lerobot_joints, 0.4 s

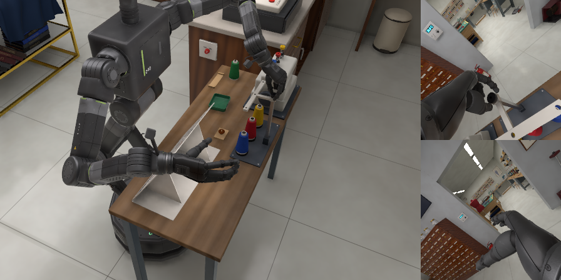R joints 12 48 19 109 -94 45 -121, 502 -353 486, 46 88 -7, 89 -46 6, 96, tips 15 -12 123, 21 106 124, 4 106 125, -13 107 122, -28 104 102. L joints 106 52 -115 113 -124 55 -111, 501 207 289, 4 1 -100, -99 10 -4, 6, tips -2 -32 124, 32 -59 125, 7 -45 69, -10 -42 62, -22 -41 56. Torso joints 386. Base. Camera 748 -1006 1240, -28 64 -71, 91 42 3
{"right_j1.pos": 12.1, "right_j2.pos": 48.3, "right_j3.pos": 18.8, "right_j4.pos": 108.6, "right_j5.pos": -93.8, "right_j6.pos": 44.6, "right_j7.pos": -121.4, "right_grip.pos": 100, "right_thumb_x.pos": 14.9, "right_thumb_y.pos": -12.0, "right_thumb_z.pos": 123.1, "right_index_x.pos": 21.1, "right_index_y.pos": 105.7, "right_index_z.pos": 124.2, "right_middle_x.pos": 3.9, "right_middle_y.pos": 106.3, "right_middle_z.pos": 125.3, "right_ring_x.pos": -12.5, "right_ring_y.pos": 106.7, "right_ring_z.pos": 121.6, "right_little_x.pos": -28.1, "right_little_y.pos": 104.4, "right_little_z.pos": 102.2, "left_j1.pos": 105.9, "left_j2.pos": 52.1, "left_j3.pos": -115.1, "left_j4.pos": 113.3, "left_j5.pos": -124.2, "left_j6.pos": 55.5, "left_j7.pos": -110.8, "left_grip.pos": 6, "left_thumb_x.pos": -2.0, "left_thumb_y.pos": -31.5, "left_thumb_z.pos": 124.1, "left_index_x.pos": 31.7, "left_index_y.pos": -59.5, "left_index_z.pos": 125.4, "left_middle_x.pos": 6.6, "left_middle_y.pos": -44.9, "left_middle_z.pos": 68.9, "left_ring_x.pos": -9.8, "left_ring_y.pos": -42.0, "left_ring_z.pos": 62.5, "left_little_x.pos": -21.7, "left_little_y.pos": -40.8, "left_little_z.pos": 55.7, "t1.pos": 386.2, "forward.pos": 0.0, "left.pos": 0.0, "turn_left.pos": 0.0}

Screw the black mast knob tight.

{"right_j1.pos": 12.1, "right_j2.pos": 48.3, "right_j3.pos": 18.8, "right_j4.pos": 108.5, "right_j5.pos": -93.8, "right_j6.pos": 44.6, "right_j7.pos": -121.4, "right_grip.pos": 100, "right_thumb_x.pos": 14.9, "right_thumb_y.pos": -12.0, "right_thumb_z.pos": 123.1, "right_index_x.pos": 21.1, "right_index_y.pos": 105.6, "right_index_z.pos": 124.3, "right_middle_x.pos": 3.9, "right_middle_y.pos": 106.3, "right_middle_z.pos": 125.3, "right_ring_x.pos": -12.6, "right_ring_y.pos": 106.7, "right_ring_z.pos": 121.6, "right_little_x.pos": -28.2, "right_little_y.pos": 104.3, "right_little_z.pos": 102.2, "left_j1.pos": 105.9, "left_j2.pos": 52.1, "left_j3.pos": -115.1, "left_j4.pos": 113.3, "left_j5.pos": -124.2, "left_j6.pos": 55.4, "left_j7.pos": -110.8, "left_grip.pos": 21, "left_thumb_x.pos": 17.0, "left_thumb_y.pos": -21.6, "left_thumb_z.pos": 124.3, "left_index_x.pos": 14.5, "left_index_y.pos": -68.9, "left_index_z.pos": 125.4, "left_middle_x.pos": 6.5, "left_middle_y.pos": -45.0, "left_middle_z.pos": 68.3, "left_ring_x.pos": -9.8, "left_ring_y.pos": -42.0, "left_ring_z.pos": 62.7, "left_little_x.pos": -21.5, "left_little_y.pos": -40.8, "left_little_z.pos": 55.7, "t1.pos": 386.2, "forward.pos": -0.1, "left.pos": 0.1, "turn_left.pos": 0.0}
